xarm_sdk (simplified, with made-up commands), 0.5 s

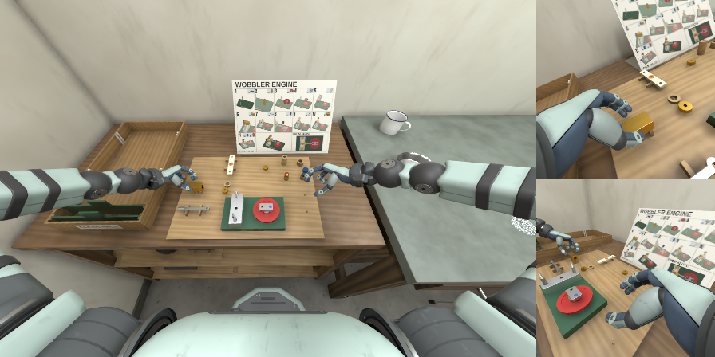R 444 -138 140, -26 67 -70, 94 35 0, 44, tips 12 11 104, 20 68 105, 5 68 105, -8 34 55. L 509 279 66, 0 -52 -86, -100 0 0, 37, tips 13 -14 104, 20 -64 105, 6 -64 105, -8 -34 56. Base. Head 0 53. Camera 128 0 595, 60 0 -80, 0 -100 0
right.set_servo_cartesian([444.5, -138.2, 140.2, -179.8, -45.7, 110.6])
right.set_gripper_position(467)
right.move_thumb(12.3, 10.8, 104.5)
right.move_index(19.8, 67.7, 105.3)
right.move_middle(5.3, 67.8, 105.4)
right.move_ring(-8.2, 33.8, 55.3)
left.set_servo_cartesian([509.2, 278.6, 66.0, 179.8, -31.1, -89.9])
left.set_gripper_position(390)
left.move_thumb(13.0, -14.5, 104.3)
left.move_index(19.6, -63.9, 105.2)
left.move_middle(5.6, -64.3, 104.9)
left.move_ring(-8.3, -33.8, 55.5)
base.move(0.0, 0.0, 0.0)
head.move(-0.1, 52.7)

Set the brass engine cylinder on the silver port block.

right.set_gripper_position(463)
right.move_thumb(12.5, 10.3, 104.5)
right.move_index(20.2, 67.5, 105.3)
right.move_middle(5.2, 68.6, 105.4)
right.move_ring(-8.2, 33.6, 55.0)
left.set_servo_cartesian([508.4, 278.1, 51.4, 179.8, -31.2, -89.9])
left.set_gripper_position(349)
left.move_thumb(13.0, -16.0, 104.0)
left.move_index(19.7, -61.9, 105.2)
left.move_middle(5.5, -62.3, 105.9)
left.move_ring(-8.5, -33.8, 55.6)
